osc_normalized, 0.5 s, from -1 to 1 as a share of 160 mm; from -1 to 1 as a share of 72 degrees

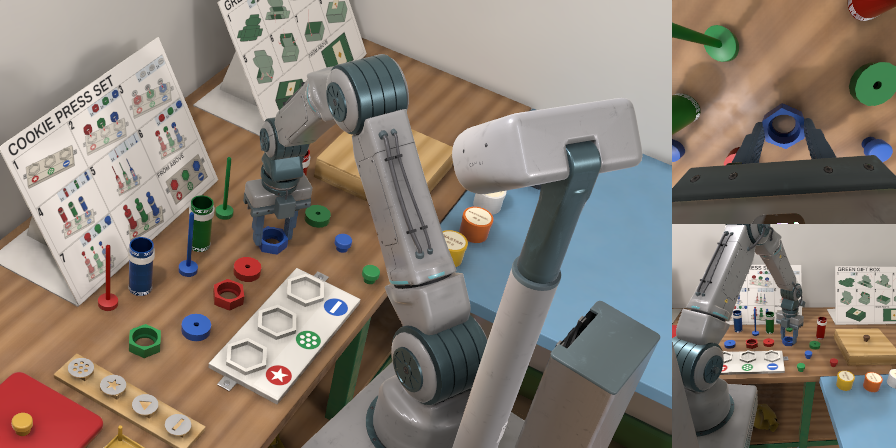R 525 -213 24, 0 0 -100, -49 -87 0, 49. Base. Camera -344 1019 1367, 39 -65 -65, -78 -61 13

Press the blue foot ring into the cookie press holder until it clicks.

[-0.194, 0.094, 0.281, 0.000, 0.000, -0.090, 0.35, 0.000, 0.000, 0.000]
